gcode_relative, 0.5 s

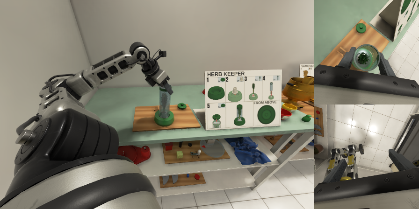R 296 -359 254, 0 0 -100, 0 -100 0, 110. L 399 456 202, 59 -2 -81, -3 -100 0, 57. Base. Head 56 33. Camera 90 74 433, 47 70 -55, 83 -56 0

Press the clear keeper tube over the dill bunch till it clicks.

T2 G91 G1 X-0.4 Y0.3 Z-12.3 A0.0 B0.0 C0.0 S46.4
